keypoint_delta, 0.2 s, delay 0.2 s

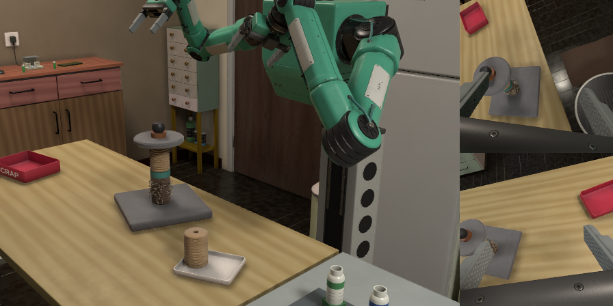R -280 166 1770, -52 67 -53, -68 5 73, 110. L 57 200 1432, -48 68 56, 88 37 30, 110. Base. Camera 659, 0 32 95, 100 0 0

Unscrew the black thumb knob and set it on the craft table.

R503499498499500501499499501 L503500498498500501499499501 B507472509
